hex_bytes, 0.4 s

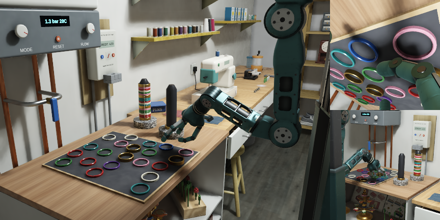R 61 468 1096, -44 90 7, 3 10 -99, 95, tips 0 -81 153, -2 -1 143, -73 42 153. Base. Camera 523, 0 30 96, 100 0 0

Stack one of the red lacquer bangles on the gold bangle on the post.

6F5C4C8137D17FA78459F800800800800800800800800800800800800
